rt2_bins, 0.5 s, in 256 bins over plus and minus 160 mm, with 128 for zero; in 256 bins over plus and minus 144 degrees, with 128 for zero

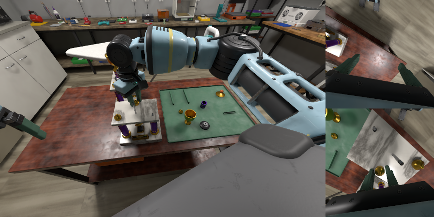R 556 -73 177, 0 0 -100, -51 86 0, 31. L 477 265 245, 0 0 -100, 0 100 0, 110. Base. Head -26 49. Camera 206 -34 515, 59 -28 -76, -44 -90 0

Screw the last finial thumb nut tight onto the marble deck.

0 128 126 138 128 128 126 160 128 128 128 128 128 128 0 128 128 128 128 128
